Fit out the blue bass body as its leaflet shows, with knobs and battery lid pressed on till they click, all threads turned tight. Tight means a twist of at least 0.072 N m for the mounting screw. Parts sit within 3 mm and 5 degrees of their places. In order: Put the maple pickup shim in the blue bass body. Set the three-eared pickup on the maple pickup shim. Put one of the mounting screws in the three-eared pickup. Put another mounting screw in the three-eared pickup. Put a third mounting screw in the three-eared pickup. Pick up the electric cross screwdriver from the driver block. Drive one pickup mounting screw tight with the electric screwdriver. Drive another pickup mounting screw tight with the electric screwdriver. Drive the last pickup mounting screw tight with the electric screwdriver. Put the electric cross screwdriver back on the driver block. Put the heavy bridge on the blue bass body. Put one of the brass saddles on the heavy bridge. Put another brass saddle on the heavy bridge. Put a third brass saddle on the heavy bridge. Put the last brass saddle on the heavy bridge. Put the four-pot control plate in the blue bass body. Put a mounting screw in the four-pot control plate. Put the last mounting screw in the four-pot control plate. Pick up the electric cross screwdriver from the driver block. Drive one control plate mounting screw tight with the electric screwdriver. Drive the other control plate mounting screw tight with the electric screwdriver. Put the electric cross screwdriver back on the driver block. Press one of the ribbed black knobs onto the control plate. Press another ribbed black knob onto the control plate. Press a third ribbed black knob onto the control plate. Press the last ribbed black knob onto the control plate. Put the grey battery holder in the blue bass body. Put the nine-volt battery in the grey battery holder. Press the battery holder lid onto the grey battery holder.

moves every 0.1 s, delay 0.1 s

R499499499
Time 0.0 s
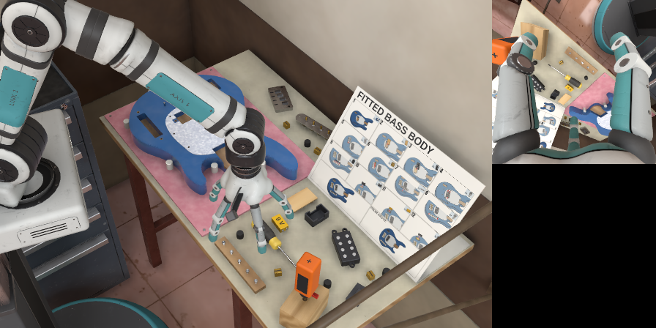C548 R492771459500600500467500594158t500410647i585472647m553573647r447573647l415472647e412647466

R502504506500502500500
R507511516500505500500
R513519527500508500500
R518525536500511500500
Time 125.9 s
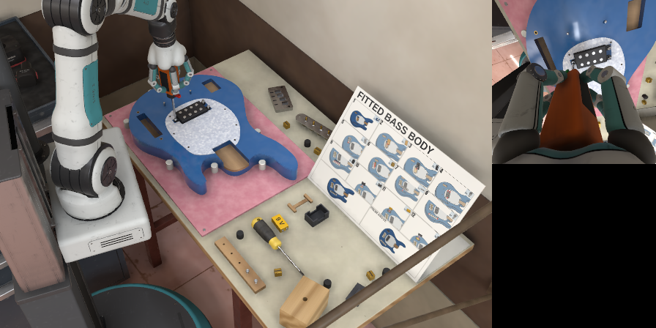C548 R439792590501600500583499445038t500470645i527491645m516520645r486521645l476492645e412673509

R499504498i458511467r510464475l541509468
hold
Ri458514467m486470480r506461475l541505469
Rm483472480r503460475l540502470
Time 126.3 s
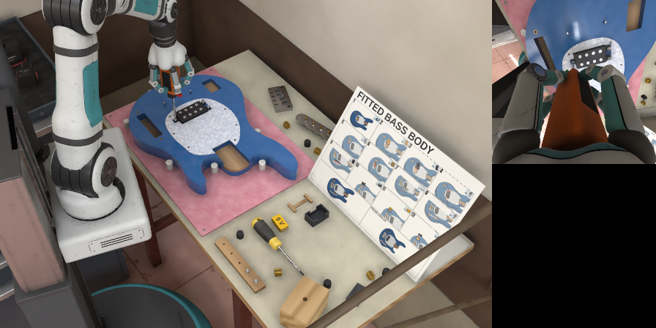C548 R439792589500600500584500446039t500470645i528487646m521518645r492524644l478497644e412672509

Ri457518466m481473480r501459475l540499470
hold
Ri457518466m480473480r500458474l540498470
hold
Ri458519466m479474480l541497470
Rl541496471
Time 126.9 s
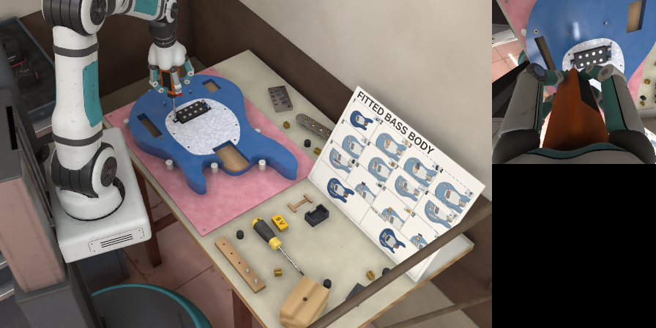C548 R439792590501600500585500447039t500470645i528488646m521518646r492523644l478496644e412672509

Ri458520465m479474479l540495471
hold
Rt501533479m478474479l540493471
hold
Rt501533479i458521465m477475479l539492473
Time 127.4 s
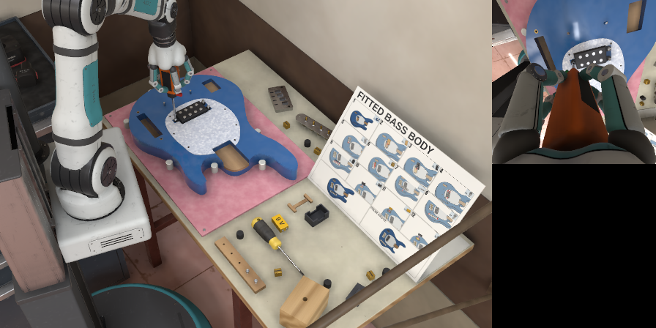C548 R439792590501600500585499447039t500470645i528488646m520518645r491523644l478495644e412673509

hold
hold
Rt501533479i457521464m477474479r501459475l540492473
R499503498501502501500t501533479i457521463
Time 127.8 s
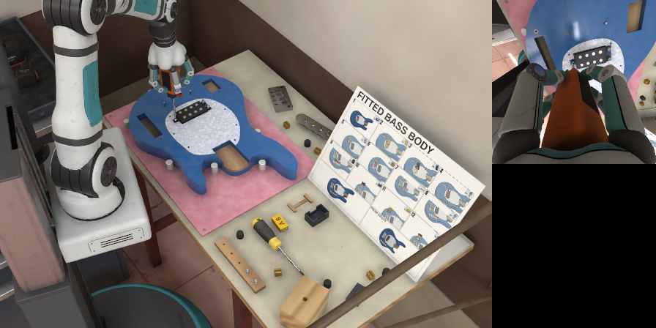C548 R439792590501600500585499447038t500470645i528489646m518519645r490522644l478494644e412673509

R499502498501499501500
R499501498500497500500
R498500498500496500500t501533479l540495472
R498500497501496501500
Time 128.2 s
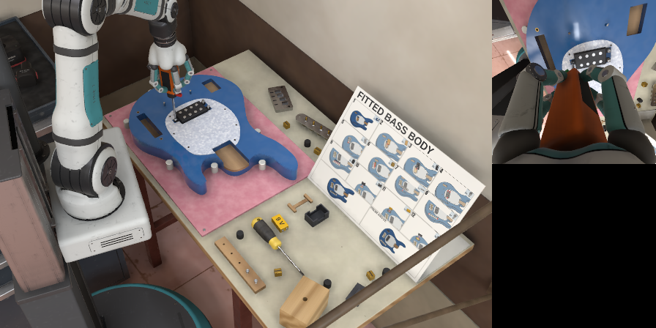C548 R439792590501600500588499453038t500469645i528491645m516520645r487521645l477491645e412673509

R498499497501498501500
R499494498500500500500t501534479i458518463m482473479r506462475l541499471
R501484499
R510476504
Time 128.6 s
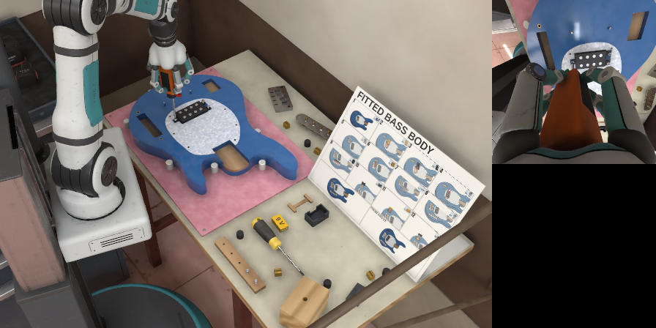C548 R439791590500600499591499459038t500469645i526492645m513520645r484519645l476490646e412673508

R526474513t500532481i460512469m478468469r525468468l539516468
R538480520
R545487524502502499500
R539496520m481467471r523467469l539512470
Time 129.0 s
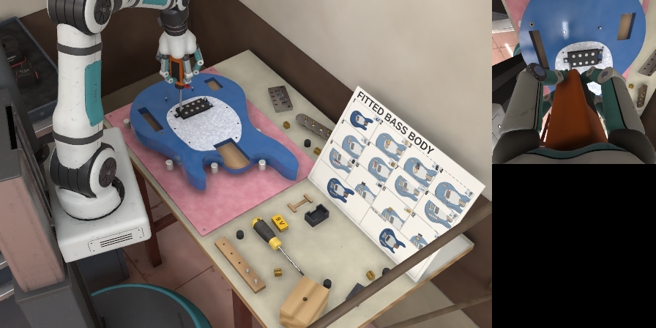C548 R451783596499600500590500457037t500470645i527493645m511521644r486520645l476492645e418675514

R528499514
R516498507
R506498502
hold
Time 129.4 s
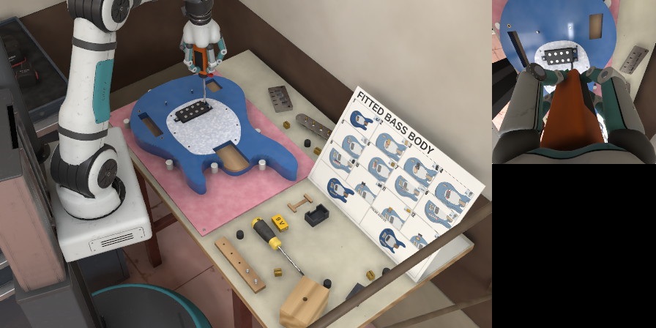C548 R462783602500600500590500457037t500470645i527492646m511521645r486520645l476492645e422678519

hold
R499499498
hold
R499498498r522466469l540512469
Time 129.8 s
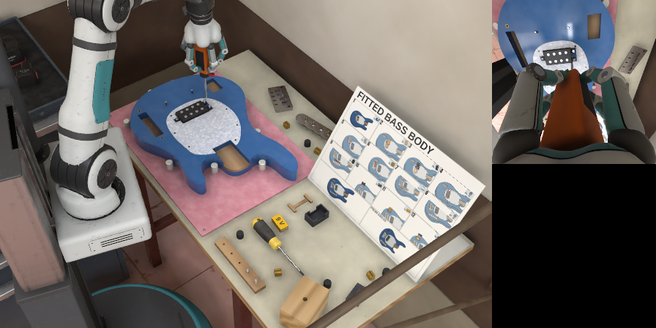C548 R462784602500600500590500457037t500470645i527492646m511521645r486520645l476492645e422678519

R498498498
hold
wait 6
Ri460513469r521466469l540511469
R500501499
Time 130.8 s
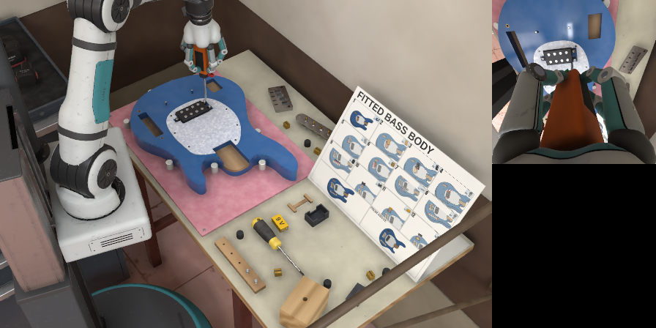C548 R462784602500600500590500457037t500470645i527493646m511521644r486520645l476492645e421678519

R503508499
R504513499501500500500
R503512500
R502509499
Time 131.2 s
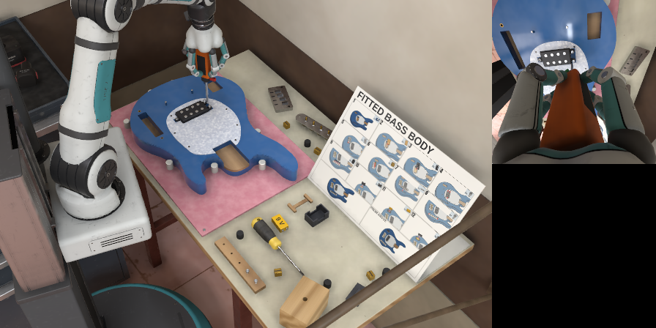C548 R464789602500600501590500457037t500469645i527493646m511521644r486520645l476491645e423679521

R501506499
R500504498
R499506498
R499507498m482468472r521466469
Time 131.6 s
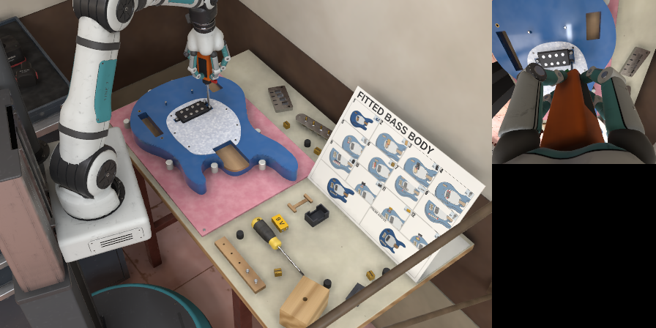C548 R464790603500600502590500457037t500469645i526493645m511521644r486520645l476491645e423679521

hold
hold
hold
hold
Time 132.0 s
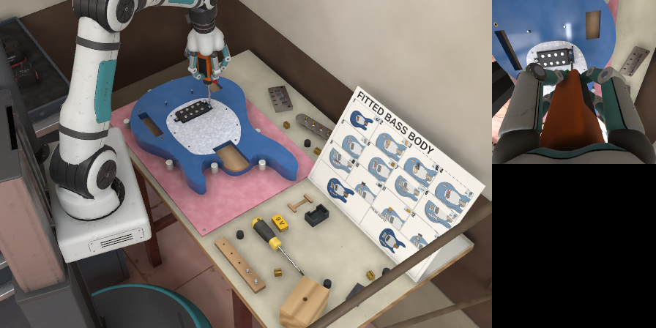C548 R464790602501600501590500457037t500469645i527493645m511521644r486520645l476491645e423679521

hold
hold
Rm482468474r520466470
R498506498
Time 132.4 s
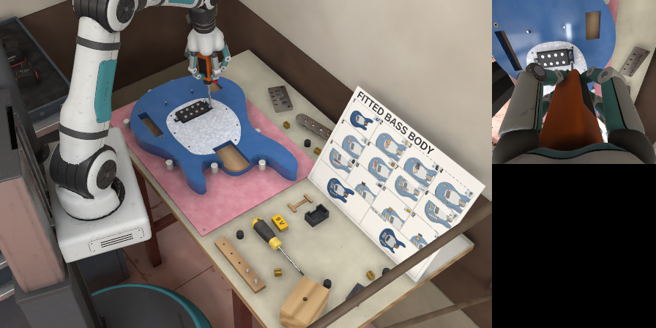C548 R464790602501600501590500457036t500469645i527493645m511521644r486520645l476491645e423680522

hold
hold
hold
hold
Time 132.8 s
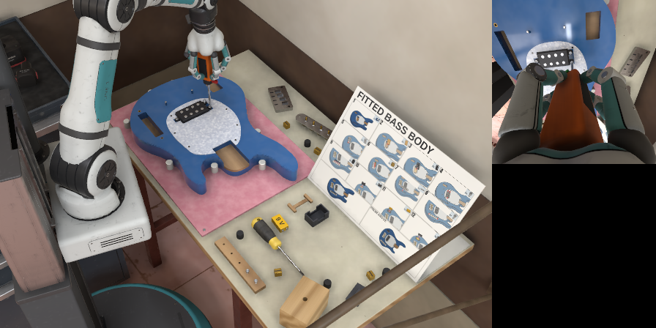C548 R464790602501600501590500457037t500469645i527493645m511521644r486520645l476491645e423680522

hold
hold
hold
Rt500532481m483468474r519465470l540511468
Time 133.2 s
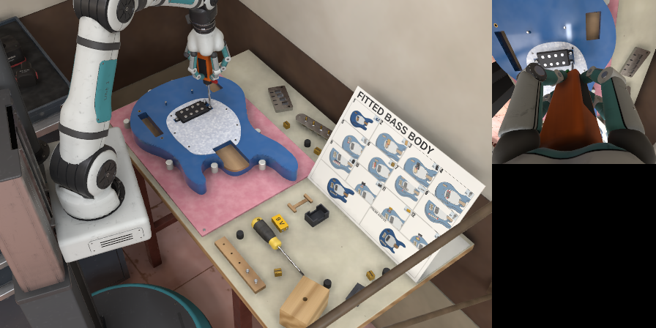C548 R464791602501600501590500457037t500469645i527493645m511521644r486520645l476491645e423680522

hold
hold
hold
hold
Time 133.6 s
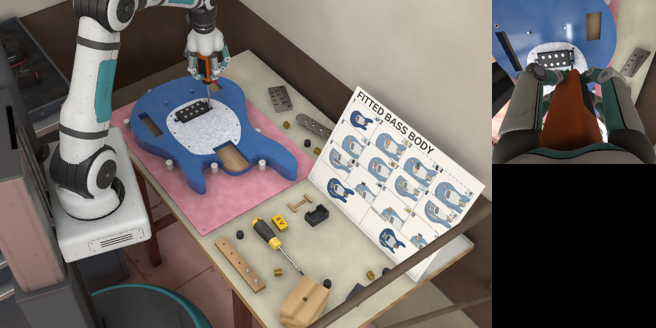C548 R464791603500600501590500457037t500469645i526493645m511521644r486520645l476491645e423680522

hold
R498505498m484468475
hold
hold
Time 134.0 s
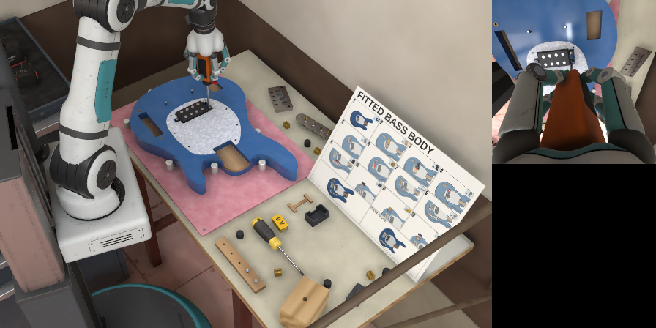C548 R464791603500600501590500457037t500469645i527493645m511521644r486520645l476491645e423680522

hold
hold
hold
hold
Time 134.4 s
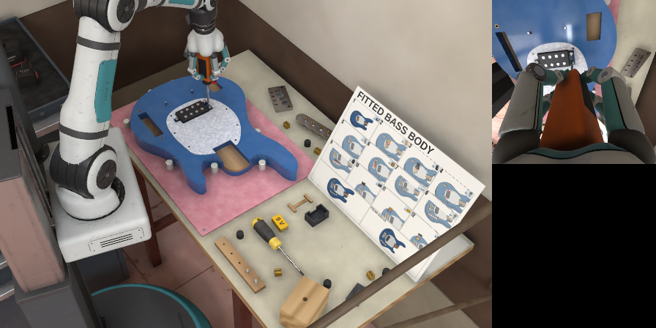C548 R464791603500600502590501457037t500469645i527493645m511521644r486520645l476491645e424680522

hold
hold
hold
hold
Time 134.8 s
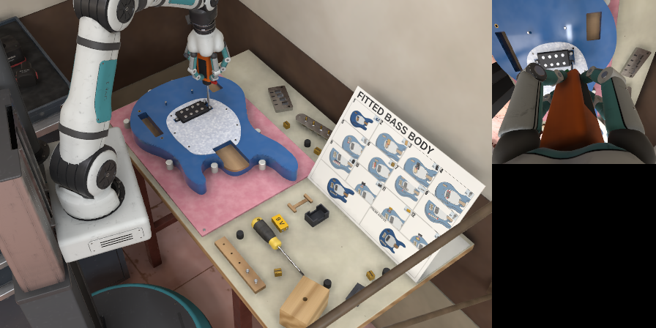C548 R464791603500600502590501457037t500469645i527493645m511521644r486520645l476491645e424680522

Rt500532480i460512469m485468476r518465471l540512468
hold
hold
hold
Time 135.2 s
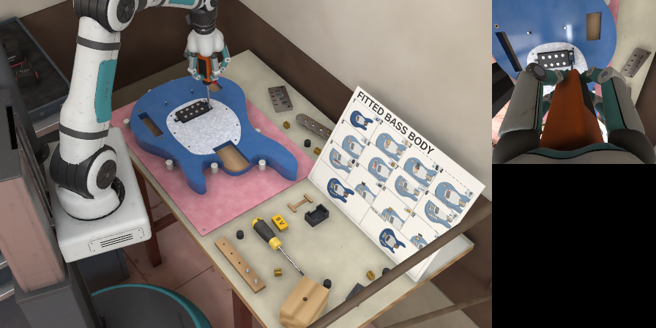C548 R464791603500600502590501457037t500469645i527493645m511521644r486520645l476491645e424680522

hold
R499505498
hold
hold
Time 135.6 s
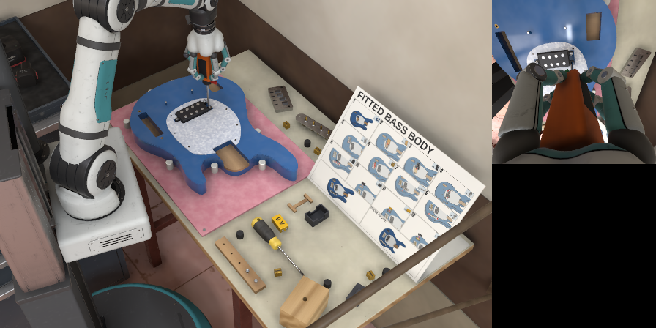C548 R464791603500600502590501457037t500469645i527493645m511521644r486520645l476491645e424680522

hold
hold
hold
hold
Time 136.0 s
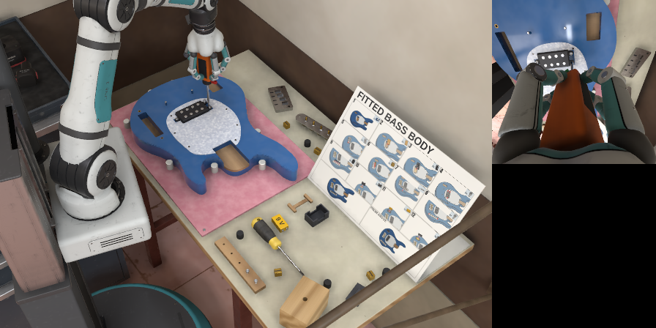C548 R464791603500600502590501457037t500469645i527493645m511521644r486520645l476491645e424680522

hold
hold
Rt500533480m485469477
R500506497
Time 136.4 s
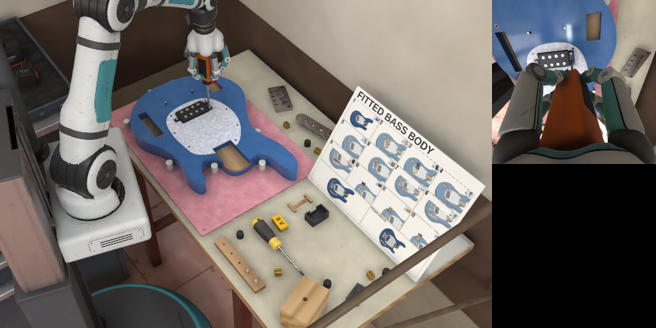C548 R464791603500600502590501457037t500469645i527493645m511521644r486520645l476491645e424680522

hold
hold
hold
hold
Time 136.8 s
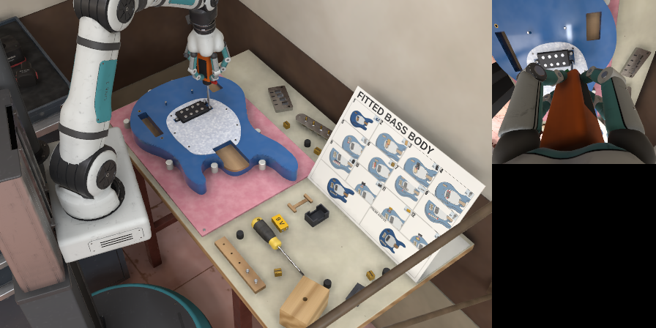C548 R464791603500600502590501457037t500469645i527493645m511521644r486520645l476491645e424680522

hold
hold
Rm486469478r517465472
hold
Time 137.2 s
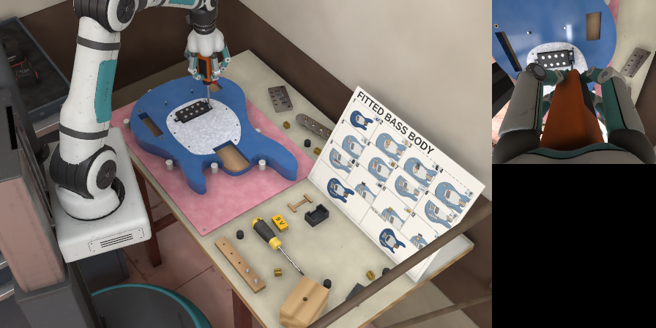C548 R464791603500600502590501457037t500469645i526493645m511521644r486520645l476491645e424680522

hold
hold
hold
R499505497
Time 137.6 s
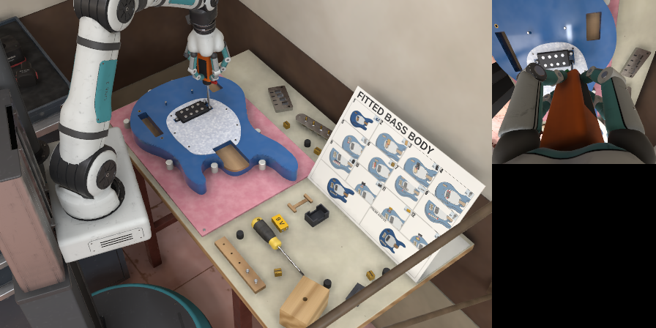C548 R464791603500600502590501457037t500469645i526493645m511521644r486520645l476491645e424680522

R499504498
hold
hold
hold
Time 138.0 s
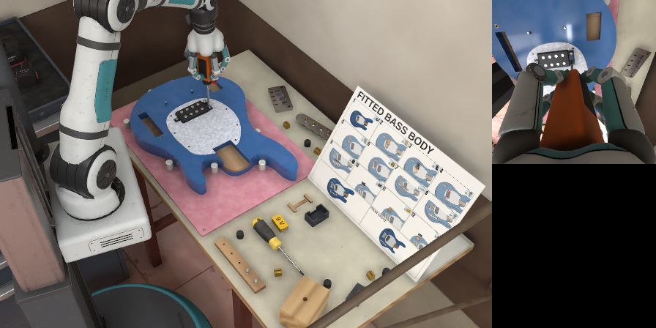C548 R464791603500600502590501457037t500469645i526493645m511521644r486520645l476491645e424680522

hold
hold
hold
hold
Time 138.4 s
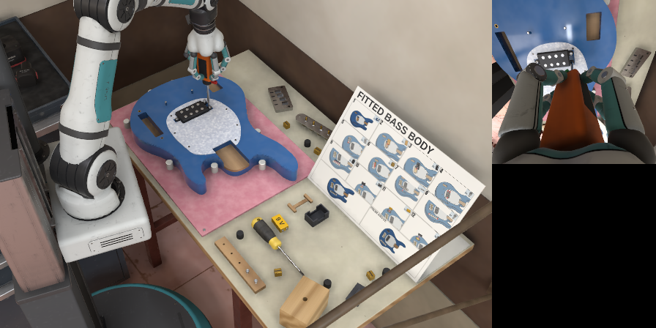C548 R464791603500600502590501457037t500469645i527493645m511521644r486520645l476491645e424680522

hold
hold
Rt500533479m487469479l541512467
hold
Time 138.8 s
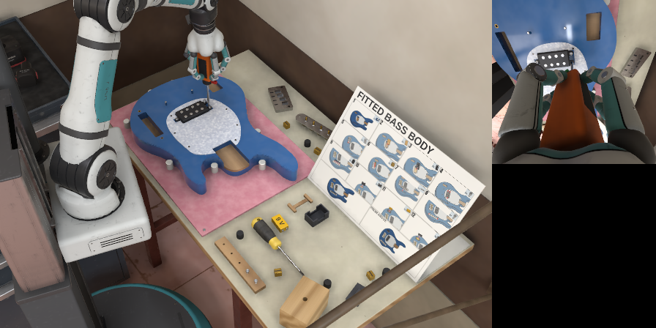C548 R464791603500600502590501457037t500469645i527493645m511521644r486520645l476491645e424680522

hold
R499504497
R499502497
R499500497
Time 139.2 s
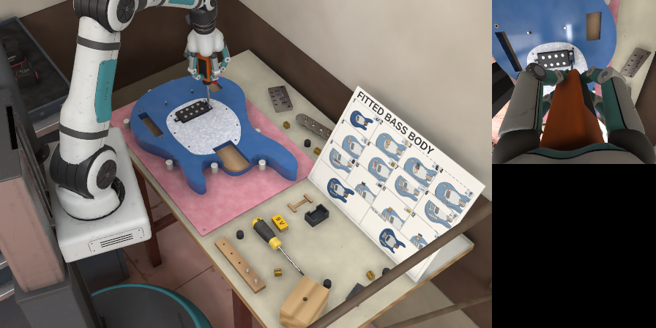C548 R464791603500600501590501457037t500470645i527493645m511521644r486520645l476491645e423680522

R500499498
R500496498
R499489498
R499481498
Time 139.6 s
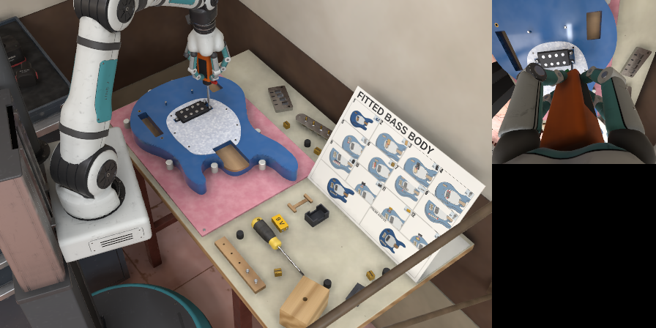C548 R464789602500600501590500457037t500470645i527493645m511521644r486520645l476491645e423679521

R499480498
R499485499
R500491499
hold
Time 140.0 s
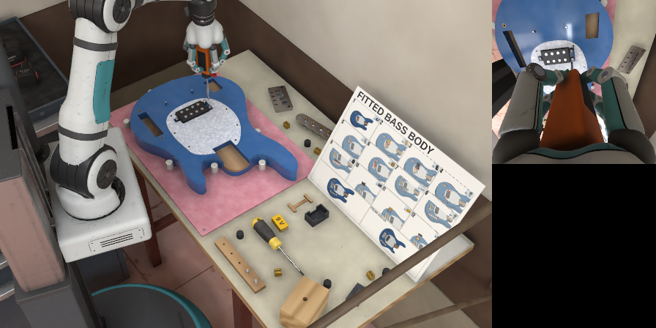C548 R464783602500600501590500457037t500470645i527493645m511521644r486520645l476491645e422678519

hold
R499499499
Ri459512468r516464471
hold
hold
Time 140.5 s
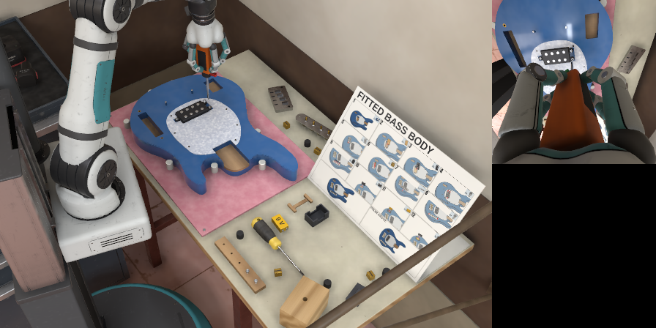C548 R464784602500600501590500457037t500469645i527493645m511521644r485520645l476491645e422678519

R499498499
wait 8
R500505499
R500513499
R500514499m487470480
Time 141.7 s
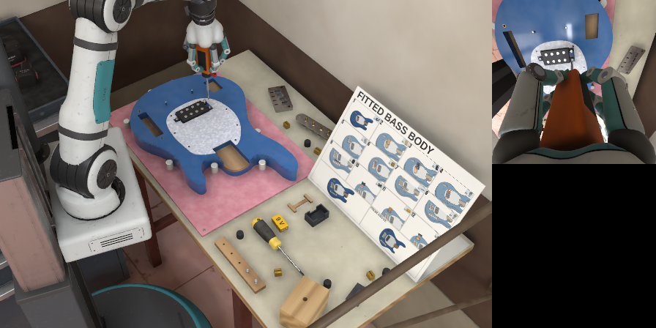C548 R464787603500600501590500457037t500469645i527493645m511521644r485520645l476491645e423679520

R500510498
R499507498
R499504499
R499502499
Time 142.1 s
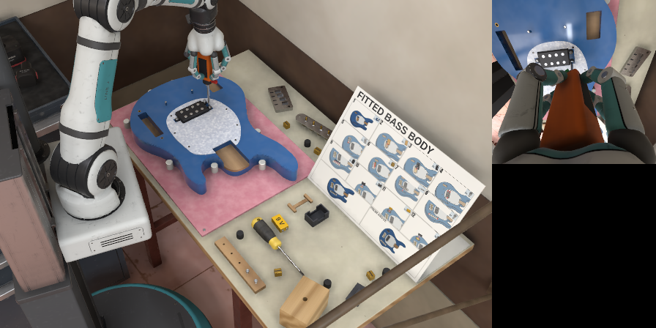C548 R464791602500600501590500457037t500469645i527493645m511521644r485520645l476491645e424680522

R499501499
R499501499
hold
hold
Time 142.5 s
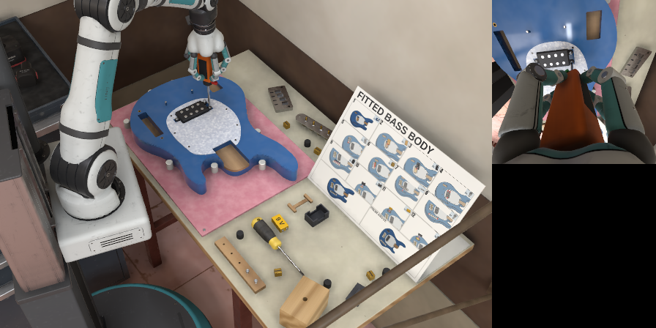C548 R464791603500600501590500457037t500469645i527493645m511521644r485520645l476491645e424680522

hold
R499501498
hold
hold
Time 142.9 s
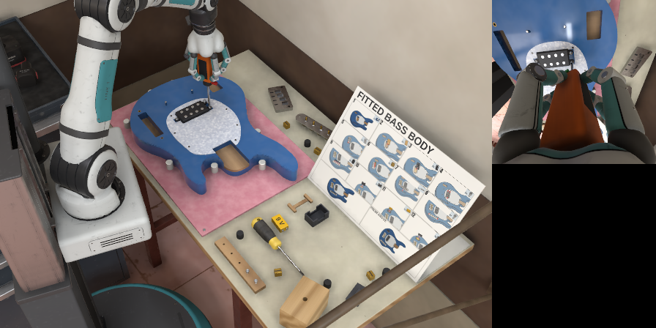C548 R464792602500600501590500457037t500470645i527493645m511521644r485520645l476491645e424680522

hold
hold
R499502499
R499504499
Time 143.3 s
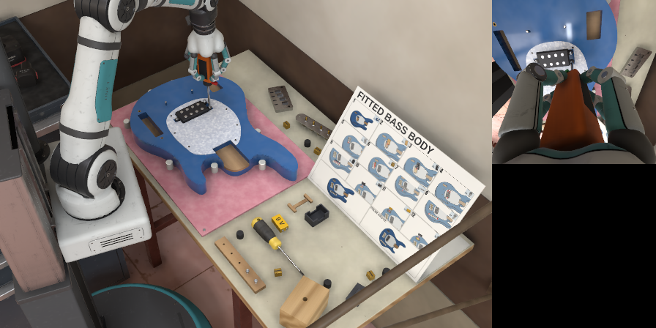C548 R464792603501600501590500457037t500469645i527493645m511521644r485520645l476491645e424680522

hold
hold
hold
Rt500533478m487470481r515464472l541510466
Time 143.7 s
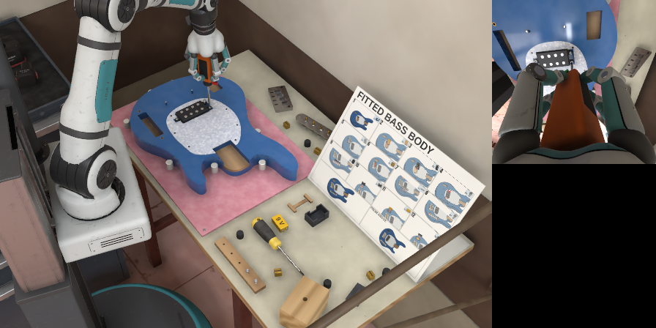C548 R464792602501600501591500458037t500470645i527492645m512520645r487521645l476492645e424680522

Rm486471481r514463472l542509465
Ri460514468m484472480
Ri460516469m482472480r511461472l542506466
hold
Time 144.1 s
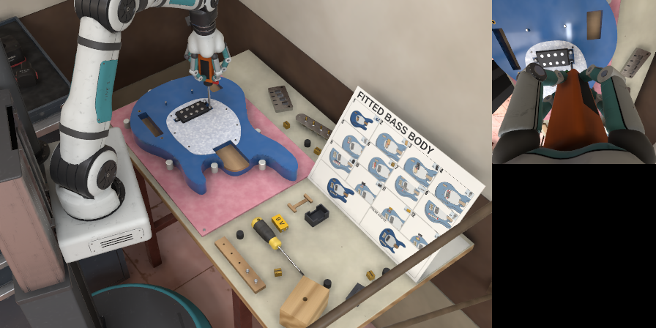C548 R464792602501600501591500459037t500470644i527491646m515520645r489522645l476495644e424680522

R498504499500503500500i460517468m481473479r510460471l542504466
hold
hold
R499502499500500501500t501533479i460518467m480473479r509459471l542503466
R499501499500497501500
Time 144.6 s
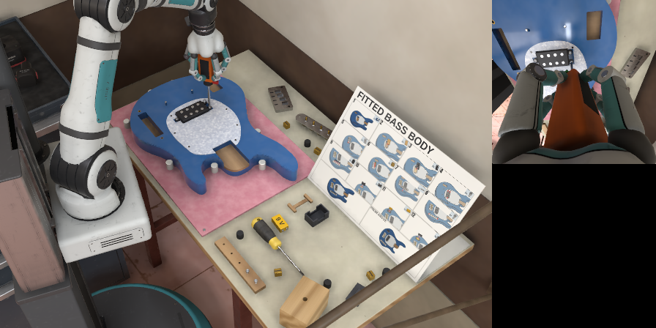C548 R464792602501600501591499459037t500470644i527491646m515520645r489522645l476494644e424680522

R499500499500495500500
R499500498500494500500t501533479r509460471l542503467
R499499498501496501500
R499497498501499501500
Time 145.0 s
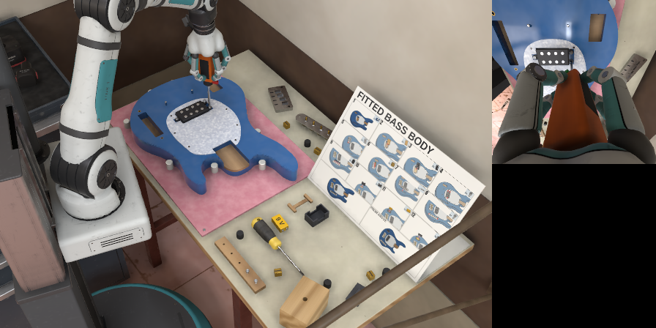C548 R464792603501600501595499469037t500470644i527493645m512521645r486521645l476492644e423680522

R499490498t501533479i460515468m484472480l542506467
R498483499500501500500
R494476506t500531482i459511469m480467470r524467469l539514470
R490472512
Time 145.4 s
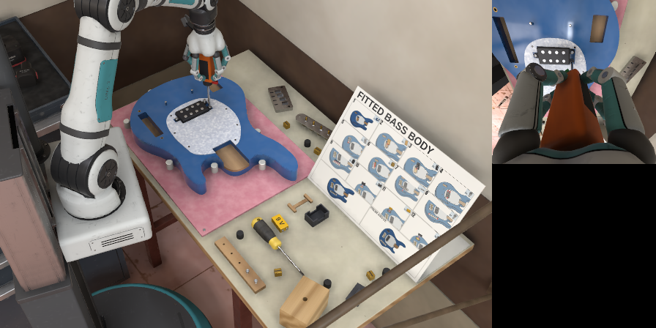C548 R464790603501600500596499471037t500470645i526493645m511521645r485520645l475491645e423679521

R490476515
R492492510
R496499506
hold
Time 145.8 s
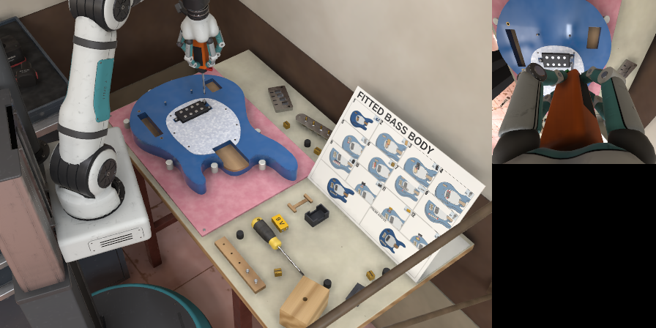C548 R460783608501600501595499470037t500470645i526493645m510521644r486520645l475492645e421679522

hold
hold
hold
Ri460512469r522467469l540512469
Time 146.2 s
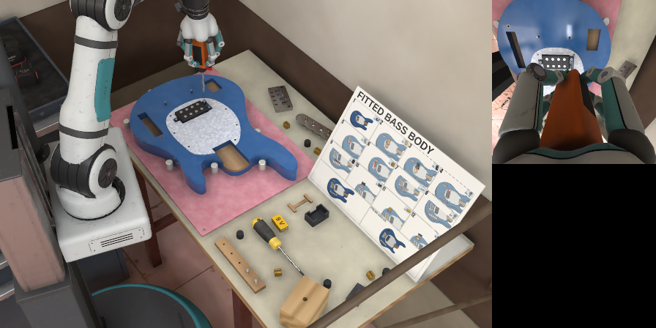C548 R460783608501600501595500470036t500470645i526493645m510521644r486520645l475492645e421679522

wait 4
R499506499
R498513499500500501500
R498514499
R499510499500500500500
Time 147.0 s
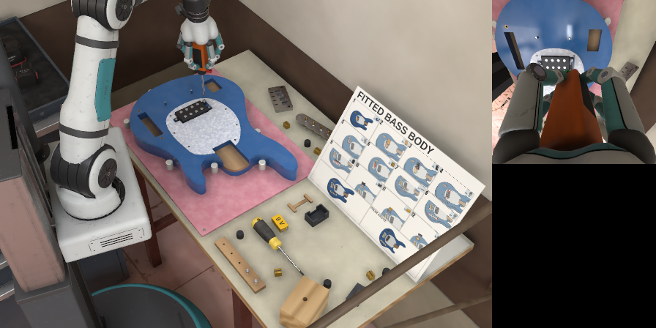C548 R460788609500600501595500469036t500470645i526493645m510521644r486520645l475492645e422681524

R499507498
R499504498
R499503499
R499504499
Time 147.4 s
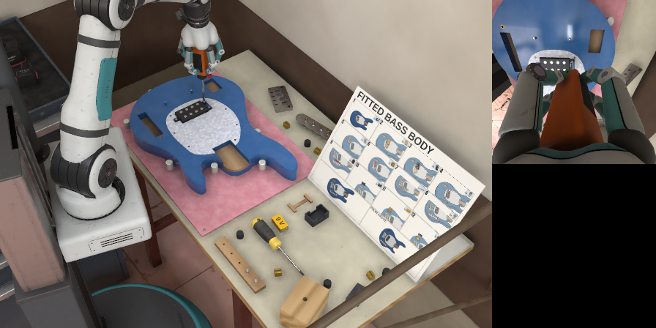C548 R460790609500600501595500470036t500470645i526493645m510521644r486520645l475492645e423681525

hold
Ri460513469m482468472r521466470l540512469
hold
hold
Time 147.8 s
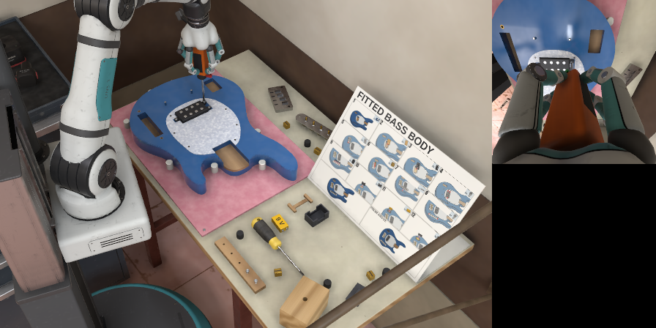C548 R460791609500600501595500470036t500469645i526493645m510521644r486520645l475492645e423681525

R499504498
hold
hold
R499504499
